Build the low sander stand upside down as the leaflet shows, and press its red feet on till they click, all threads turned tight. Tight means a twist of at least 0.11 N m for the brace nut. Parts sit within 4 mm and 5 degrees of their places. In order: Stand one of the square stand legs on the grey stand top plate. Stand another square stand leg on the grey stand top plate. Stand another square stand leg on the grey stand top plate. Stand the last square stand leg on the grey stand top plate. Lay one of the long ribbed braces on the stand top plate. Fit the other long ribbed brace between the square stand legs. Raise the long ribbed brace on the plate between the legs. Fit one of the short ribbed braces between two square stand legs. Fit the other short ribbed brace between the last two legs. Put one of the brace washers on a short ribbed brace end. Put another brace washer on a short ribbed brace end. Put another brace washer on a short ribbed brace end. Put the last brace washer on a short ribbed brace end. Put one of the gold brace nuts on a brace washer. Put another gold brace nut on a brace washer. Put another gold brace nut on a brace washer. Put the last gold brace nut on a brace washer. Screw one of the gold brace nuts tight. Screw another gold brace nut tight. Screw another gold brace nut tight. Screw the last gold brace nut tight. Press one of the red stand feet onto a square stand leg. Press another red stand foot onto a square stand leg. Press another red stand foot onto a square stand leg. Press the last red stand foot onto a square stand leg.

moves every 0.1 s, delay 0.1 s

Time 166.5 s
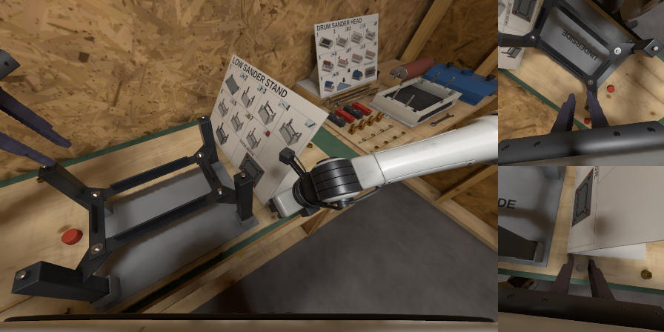C550 R523620315481593533587500549033e604526291 L416555307493597523473521406027e367521249 E500550

R500502500499500500483
hold
hold
hold
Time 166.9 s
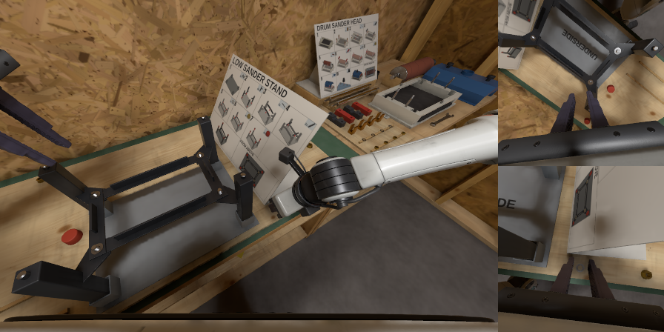C550 R523620315481593532587500549033e604526291 L416555307493597523473521406027e367521249 E500550

hold
hold
R499501499
R499494499
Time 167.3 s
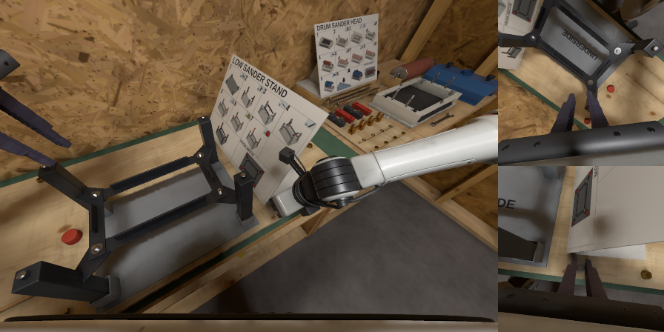C550 R523619315481593532587500549018e604525291 L416555307493597523473521406027e367521249 E500550

R500486500
R500477501
R500475500
R500483500
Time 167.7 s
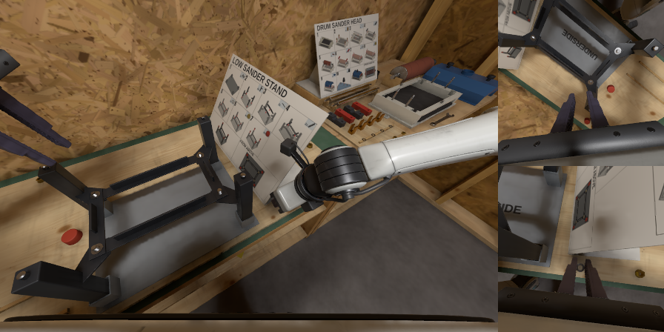C550 R523612315481593532587501549018e605522290 L416555307493597523473521406027e367521249 E500550

hold
hold
hold
R500485496500498500500
R499468492500496500500e504478491
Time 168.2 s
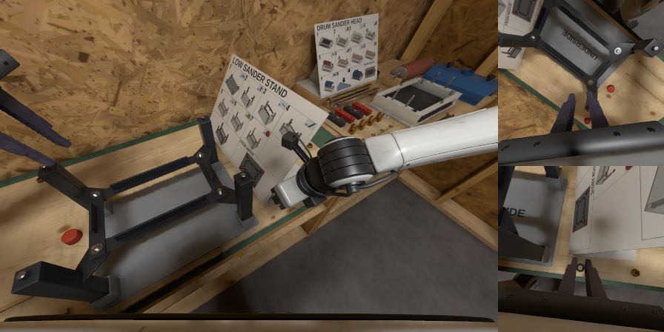C550 R523609315481593532587501549018e606520289 L416555307493597523473521406027e367521249 E500550

R495455491500495499500e502470490
R490448491500495499500e499470490
R487446492499494500500e496472490
R484446493499493500500e494473492
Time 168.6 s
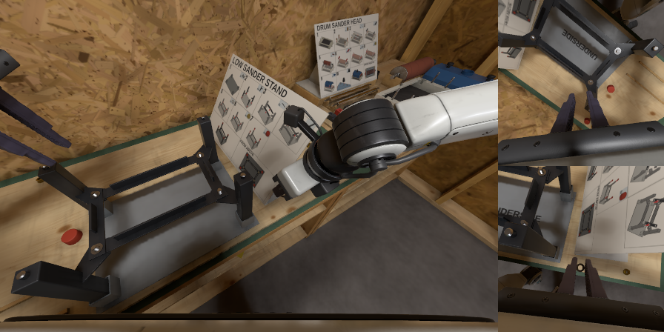C550 R521591311480593531584500555018e607508284 L416555307493597523473521406027e367521249 E500550

R481446495500493499500
R479447496500492499500
R477448496499492500500
R474450496499492500500
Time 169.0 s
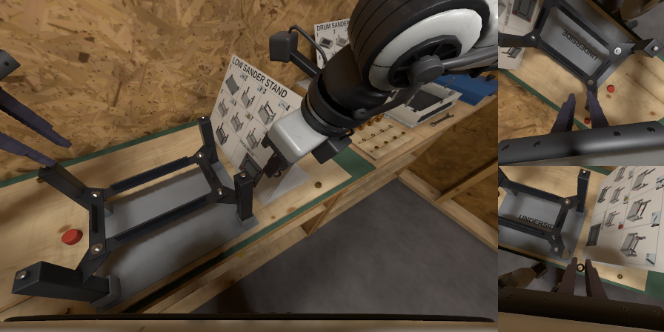C550 R513567309477593528577499564018e603497282 L416555307493597523473521406027e367521249 E500550

R468453496500490500500
R464461497500488500500e471484504
R462488498500487501500e471493509
R463516499501487501500
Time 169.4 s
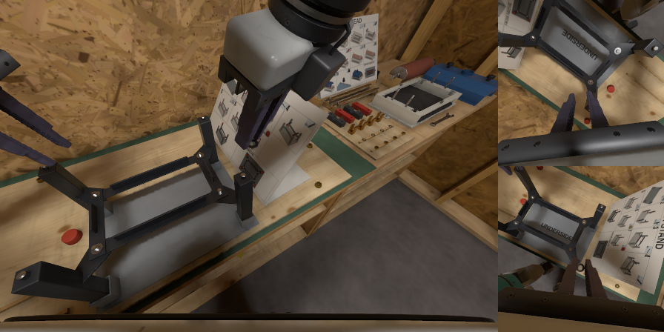C550 R499546307473593524566500575018e591489283 L416555307493597523473521406027e367521249 E500550

R473539501501490501500
R484553501500493501500
R493557500500496501500
R496555500501497501500
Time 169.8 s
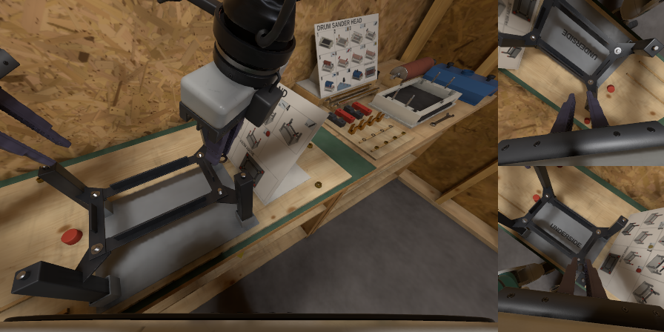C550 R487560307469593520553500585018e582495291 L416555307493597523473521406027e368521249 E500550

R498547499
R500536499
R500519500e499506503
R500505500500499500500e499500500
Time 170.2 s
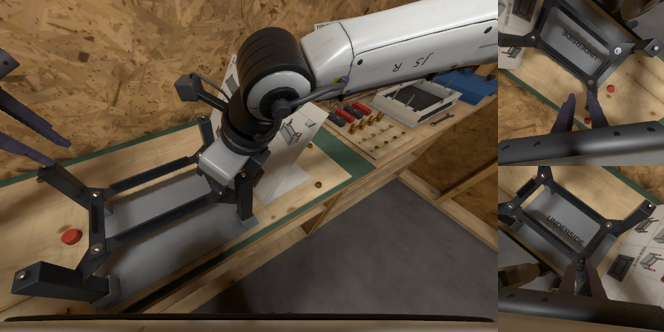C550 R485581307468593519551499586018e581503295 L416555307493597523473521406027e367521249 E500550

Re501500500
R501500500
hold
R498503502
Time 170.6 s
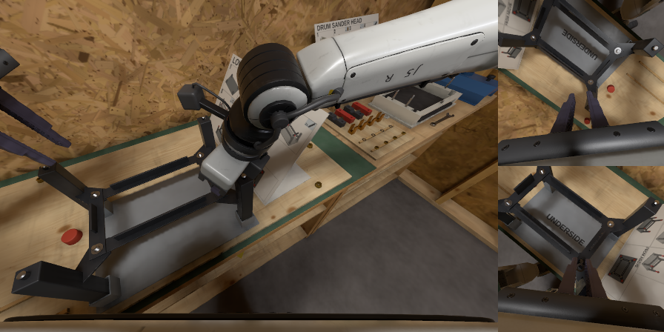C550 R485582307468593519550499587018e580504296 L416555307493597523473521406027e367521249 E500550

R495505504
R494506505
R493504505
R495503502
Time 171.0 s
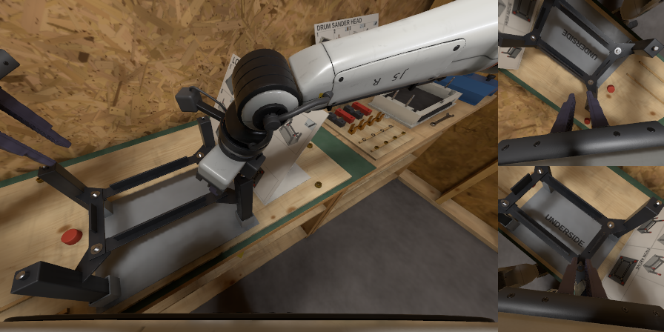C550 R484584308468593519550499587018e578505297 L416555307493597523473521406027e367521249 E500550

R499503501
R500504501
R500505500
R500507500
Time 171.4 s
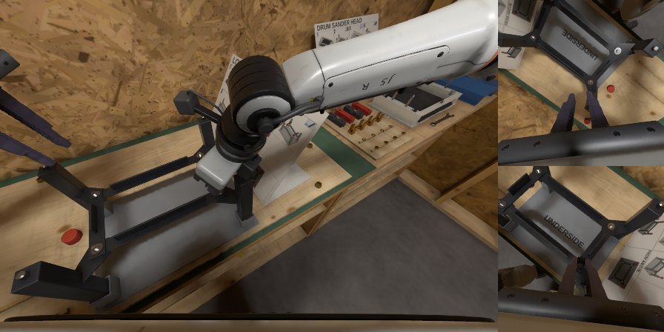C550 R482586309468593519550499587018e577506297 L416555307493597523473521406027e367521249 E500550

R501509499
R501507500500500500497
hold
hold
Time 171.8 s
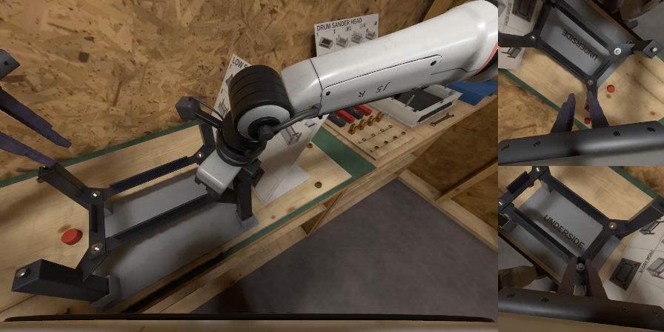C550 R482588309467592520550499587018e577507298 L416555307493597523473521406027e367521249 E500550

hold
hold
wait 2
R501498500
R501493500
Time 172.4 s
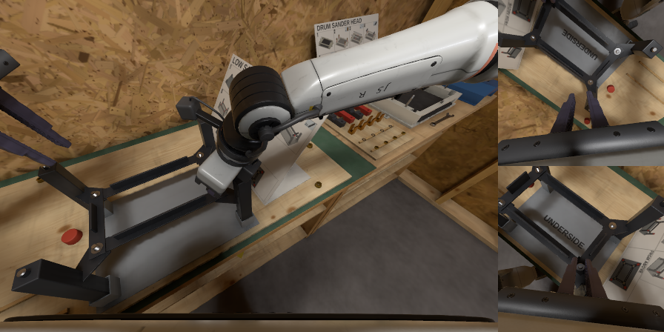C550 R482588309467592519550500587018e577507298 L416555307493597523473521406027e367521249 E500550

R500489500
R501489499
R507492496
R513494493e512493494
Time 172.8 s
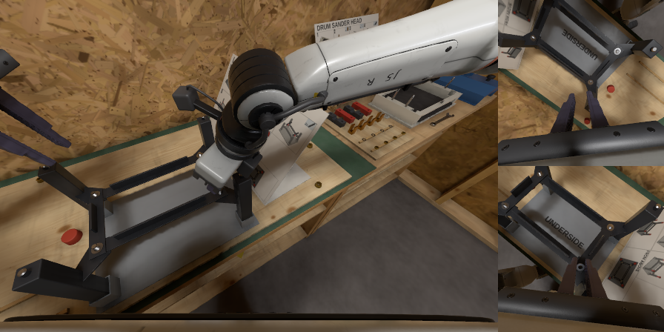C550 R483583308468593519550499587018e578505297 L416555307493597523473521406027e368521249 E500550

R510497495
hold
hold
R500501499
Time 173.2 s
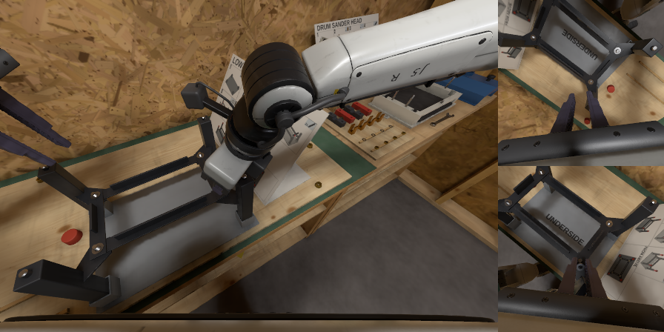C550 R486582307468593519550499587018e581503295 L416555307493597523473521406027e368521249 E500550

R500501499499500499500
R498503500496501493500
R497506501493500487500
R495506502491500485500
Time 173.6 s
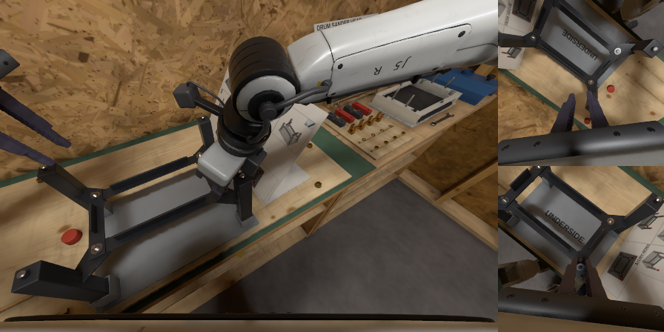C550 R486583307475596515551499586018e578503296 L416555307493597523473521406027e367521249 E500550

R495505502491500484500
R496504502492500484500
R496504502492500485500
R496504502491500485500
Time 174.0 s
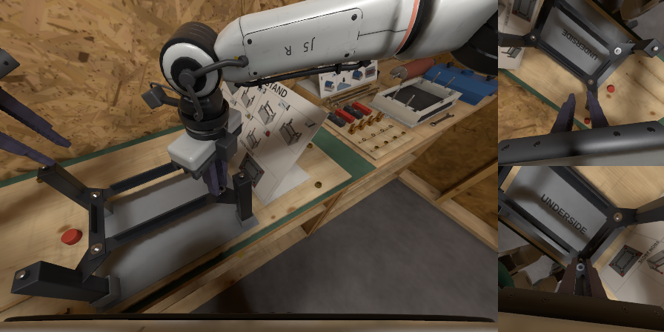C550 R484585308499600501550499587018e560504298 L416555307493597523473521406027e367521249 E500550

R497504501492500485500
R498503501496500491500
R499503500
R500503500
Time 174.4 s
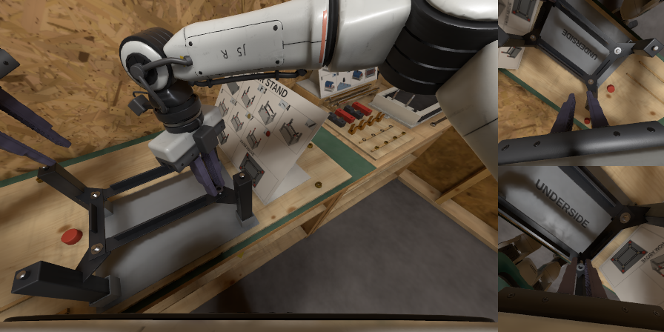C550 R483587308516598491550499587018e545508298 L416555307493597523473521406027e368521249 E500550

R500505501
R500506501
R500507500
hold
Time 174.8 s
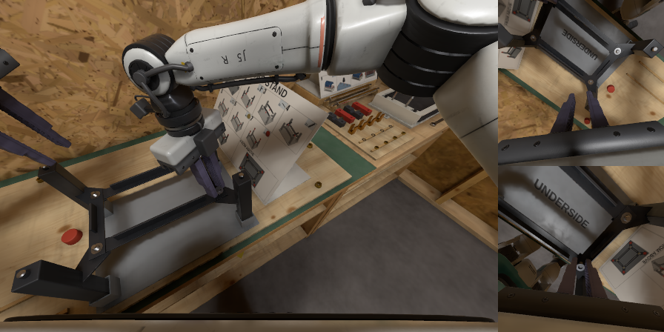C550 R482589308516598492550499587018e544509298 L416555307493597523473521406027e367521249 E500550

R500504500
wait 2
R500498500
R500493499
R500489500
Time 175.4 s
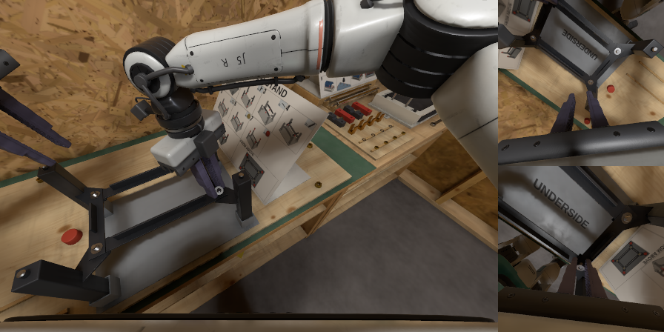C550 R482589308516598492550499587018e544509298 L416555307493597523473521406027e367521249 E500550

R501489500
R504492499
R506495497
R504497497
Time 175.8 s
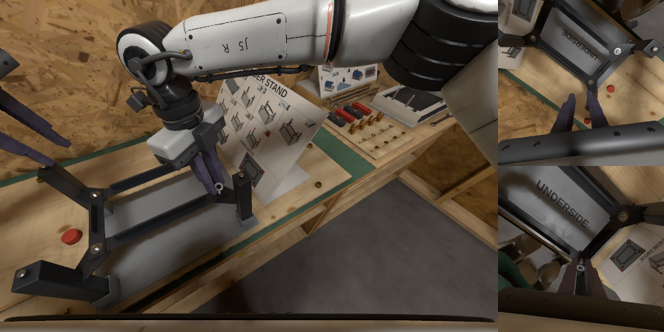C550 R483585308515598492550499587018e545507298 L416555307493597523473521406027e368521249 E500550

hold
hold
hold
R501484500500501500500
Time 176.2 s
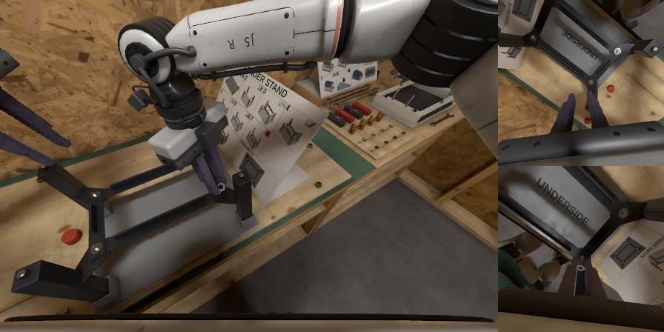C550 R484584307515598492550499587018e547506298 L416555307493597523473521406027e367521249 E500550

R502466499500503500500
R504454500501505500500
R507449501501506501500
R513447502502509501500
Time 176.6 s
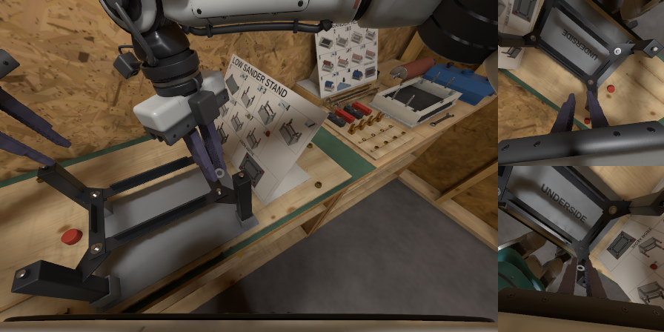C550 R486568307515599492555498584018e548500295 L416555307493597523473521406027e367521249 E500550

R521450503503513501500
R533466504504518502500e537478490
R543487506504522503500e550485491
R544513506503521503500
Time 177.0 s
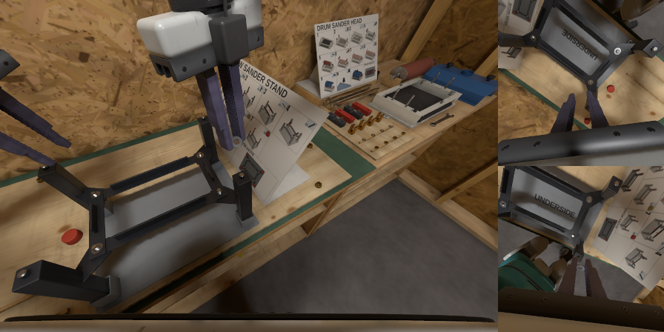C550 R497550309510599495573496569018e560490291 L416555307493597523473521406027e368521249 E500550

R539534505503519503500
R532545504502516502500
R526550503501513502500
R521552503502511502500
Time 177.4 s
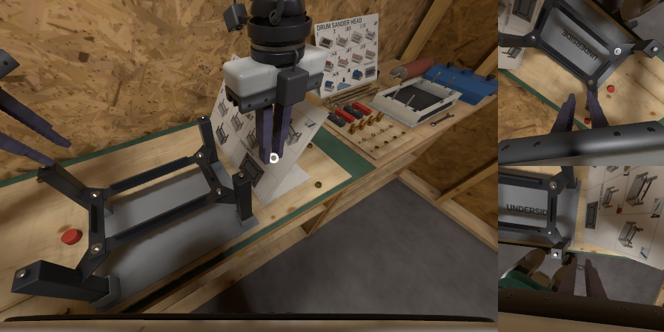C550 R512563311505600497588497548018e580492290 L416555307493597523473521406027e367521249 E500550

R517553502502509501500
R514555501501508501500e512519505
R511556501501507501500
R508555501501506501500
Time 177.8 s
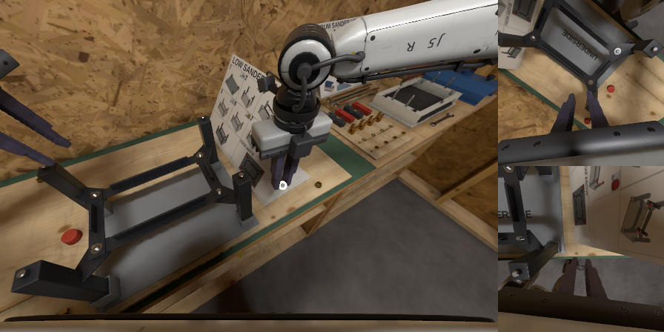C550 R521590311502600499594499533018e589501292 L416555307493597523473521406027e367521249 E500550

R505554501500505501500
R503545500500504501500
R502533500
R501518500501501500500
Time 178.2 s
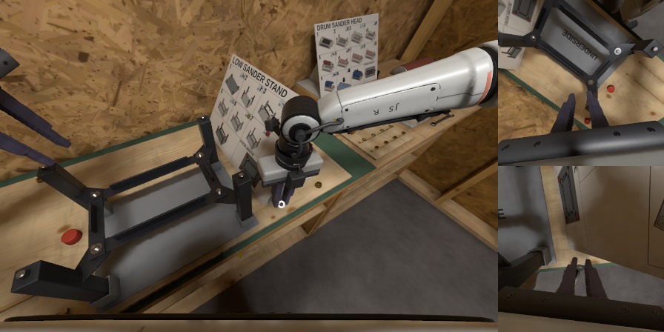C550 R523612311500600499597500526018e589512296 L416555307493597523473521406027e367521249 E500550

hold
hold
hold
hold
R499506502
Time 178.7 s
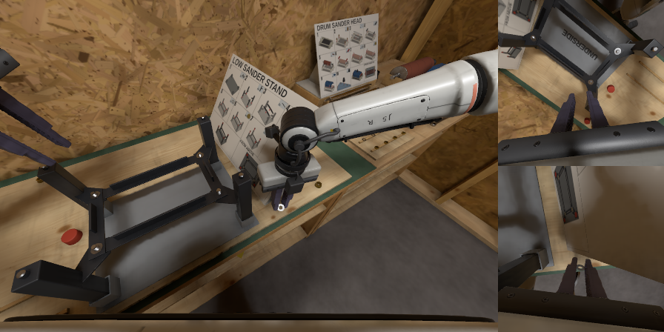C550 R523615312500600499597500526018e589515297 L416555307493597523473521406027e367521249 E500550

R499511503501499501500
R499512502
R500509500
R500507500
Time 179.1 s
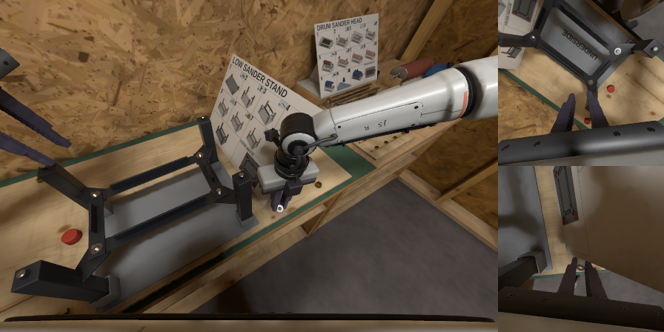C550 R523618312500600500596500526018e588517297 L416555307493597523473521406027e367521249 E500550

R500505500500500500513
Re498498500
hold
hold
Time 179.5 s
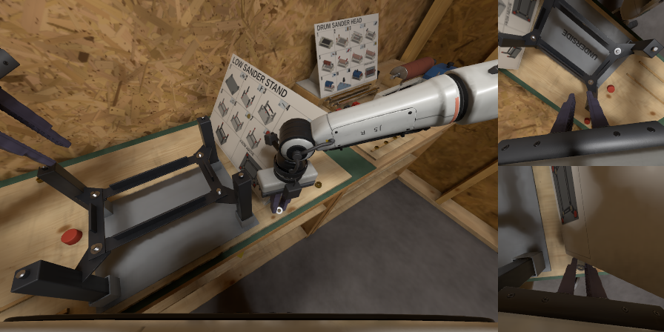C550 R523620312500600500596500526024e588517298 L416555307493597523473521406027e367521249 E500550

hold
hold
R501499497
R502499494
R502501495
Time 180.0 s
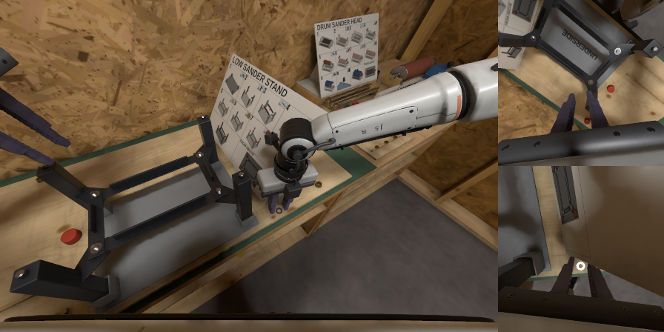C550 R523620312500600500596500526031e588517297 L416555307493597523473521406027e368521249 E500550

R501503498
R500503499
R500503500499500499485
hold
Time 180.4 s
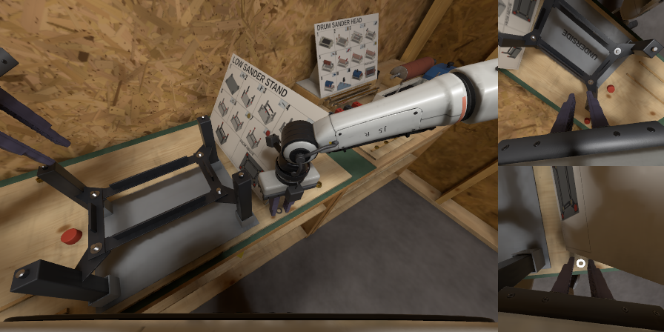C550 R523620311500600500596500526031e588517297 L416555307493597523473521406027e368521249 E500550

R500503500500500500500
hold
R501501500
R501495500
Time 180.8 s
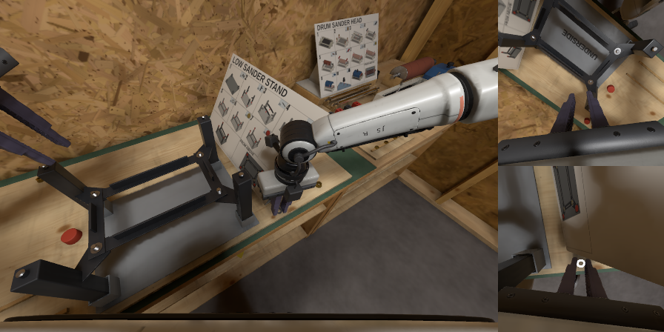C550 R523620311500600500596500527018e588517298 L416555307493597523473521406027e368521249 E500550

R501487500
R500477500
R500474500
R500484500
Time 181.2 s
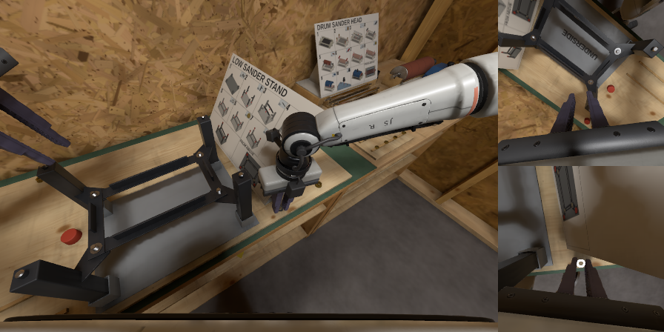C550 R524614311500600500596500526018e589514296 L416555307493597523473521406027e367521249 E500550

R500495500
hold
hold
R495486499500497500500
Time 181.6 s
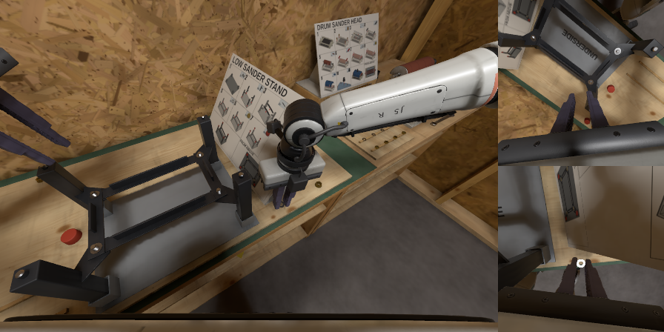C550 R523610311500600500596500527018e590512295 L416555307493597523473521406027e368521249 E500550

R490471499500494500500
R487458499500492500500
R484451498500491500500e492476494
R482449497500490500500e489475494
